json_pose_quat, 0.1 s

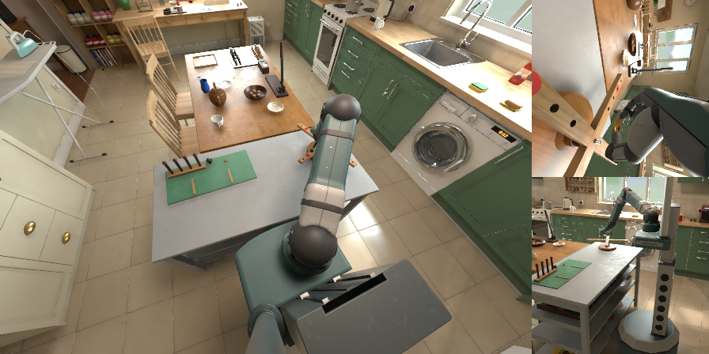R 595 -448 156, 4 -67 -74, 100 6 0, 17, tips 16 24 107, 18 67 108, 6 46 62. Base. Head -22 57. Camera 5 146 907, 50 -21 -84, -38 -93 0
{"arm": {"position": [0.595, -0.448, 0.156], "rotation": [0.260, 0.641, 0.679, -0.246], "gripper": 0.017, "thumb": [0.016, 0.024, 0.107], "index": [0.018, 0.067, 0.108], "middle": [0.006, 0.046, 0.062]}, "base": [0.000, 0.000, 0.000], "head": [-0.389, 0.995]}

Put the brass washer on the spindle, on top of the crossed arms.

{"arm": {"position": [0.591, -0.474, 0.150], "rotation": [0.256, 0.653, 0.668, -0.250], "gripper": 0.002, "thumb": [0.016, 0.026, 0.105], "index": [0.018, 0.061, 0.105]}, "head": [-0.387, 0.995]}
